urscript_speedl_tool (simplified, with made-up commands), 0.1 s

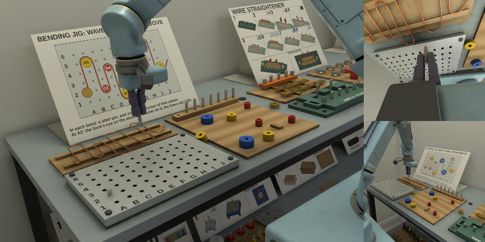R -116 262 747, 1 100 0, 80 0 60, 7. Camera 368, -2 37 93, 100 6 0

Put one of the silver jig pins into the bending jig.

speedl(in_tool([-0.111, -0.199, 0.000, 0.00, 0.00, 0.00]), a=5)
rq_move(255)
